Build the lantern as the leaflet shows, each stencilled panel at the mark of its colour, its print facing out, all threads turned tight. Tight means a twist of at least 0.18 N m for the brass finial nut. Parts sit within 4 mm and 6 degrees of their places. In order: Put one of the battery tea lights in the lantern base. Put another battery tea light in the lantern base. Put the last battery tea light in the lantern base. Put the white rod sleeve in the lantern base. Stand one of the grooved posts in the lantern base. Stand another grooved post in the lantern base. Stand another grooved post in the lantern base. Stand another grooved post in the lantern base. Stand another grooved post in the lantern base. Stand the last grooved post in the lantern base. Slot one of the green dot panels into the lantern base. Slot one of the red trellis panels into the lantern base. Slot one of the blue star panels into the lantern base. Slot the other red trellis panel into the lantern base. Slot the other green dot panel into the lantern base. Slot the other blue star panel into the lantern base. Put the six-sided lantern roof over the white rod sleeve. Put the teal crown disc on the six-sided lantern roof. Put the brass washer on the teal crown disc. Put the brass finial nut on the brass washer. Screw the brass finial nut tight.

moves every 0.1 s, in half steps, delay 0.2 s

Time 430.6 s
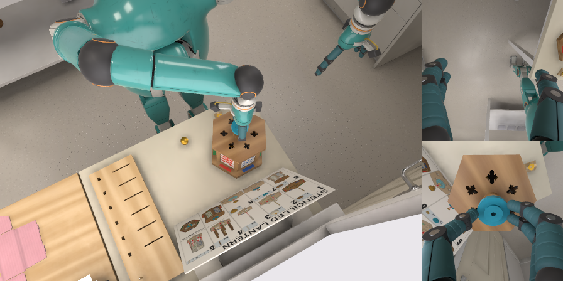C569 R514704336499600501498499600042t500470645i512529647m488530647e442629337 L590697383499600500411500454126t500575645i512426647m488426647e579654455

R500500500
hold
R500500500502500499500
R499500498504500499500
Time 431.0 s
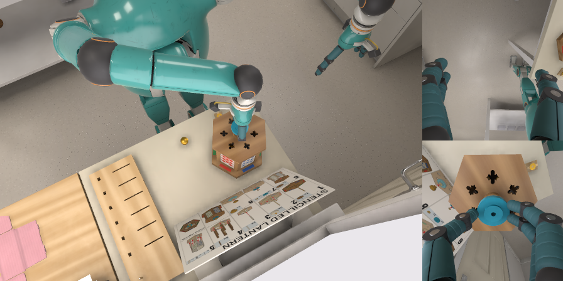C569 R514704336500600500498500600042t500470645i512529647m488530647e441629337 L590697383499600500411500454126t500575645i512426647m488426647e579654455

R499504498504500499500
R500508500
R500510500
R500512500
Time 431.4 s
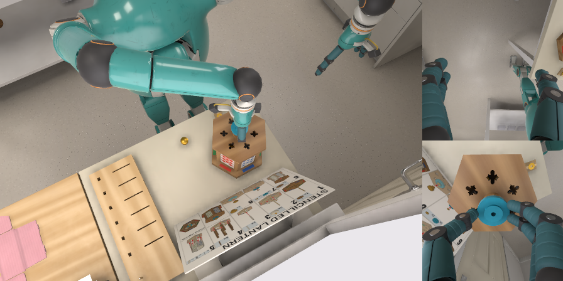C569 R514705336500600502498498600042t500470645i512529647m488530647e441630336 L590697383499600500411500454126t500575645i512426647m488426647e579654455

R500512500
R500512500
R498510501
R498510501
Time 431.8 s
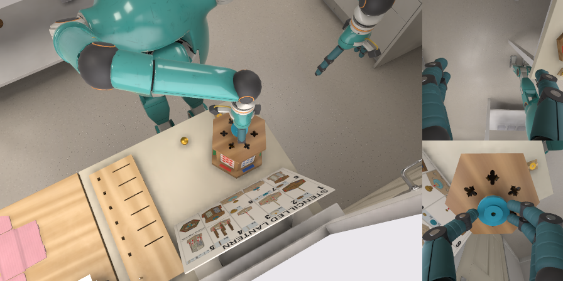C569 R514707336500600502498498600042t500470645i512529647m488530647e441631336 L590697383499600500411500454126t500575645i512426647m488426647e579654455

R500500500
hold
hold
hold
hold
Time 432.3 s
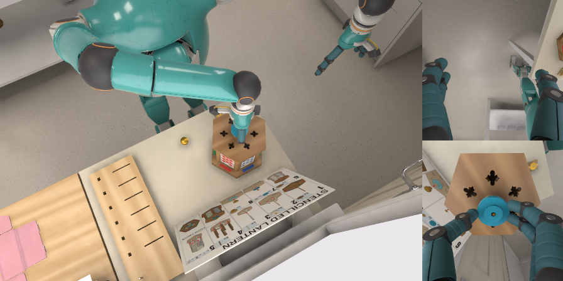C569 R514707336500600502498498600042t500470645i512529647m488530647e441631336 L590697383499600501411500454126t500575645i512426647m488426647e579654455

hold
hold
R500498500
R500496500
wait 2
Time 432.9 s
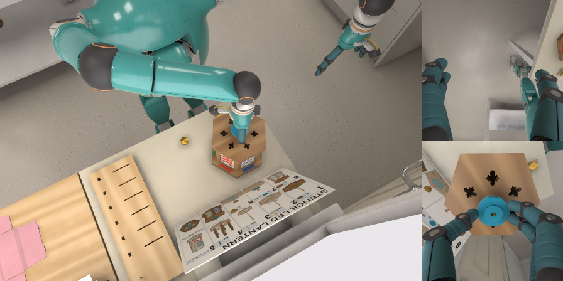C569 R514707336500600502498498600042t500470645i512529647m488530647e441631336 L590697383499600500411500454126t500575645i512426647m488426647e579654455

R500504500
R500510500
R500512500501500502500
R500500500500500500500
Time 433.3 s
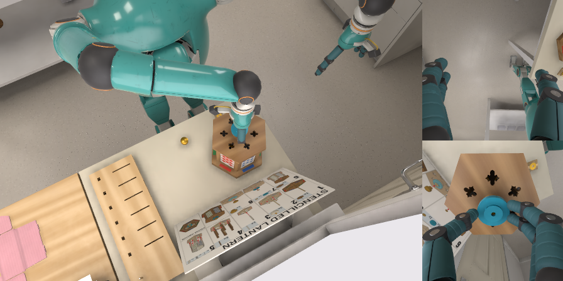C569 R514707336500600502498498600042t500470645i512529647m488530647e441631336 L590697383499600500411500454126t500575645i512426647m488426647e579654455

R500492500
hold
hold
hold
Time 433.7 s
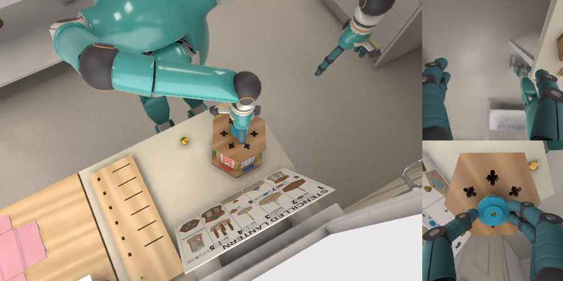C569 R514707336500600502498498600042t500470645i512529647m488530647e441631336 L590697383499600500411500454126t500575645i512426647m488426647e579654455

hold
R500500500501500502500
R500498500
R500496500
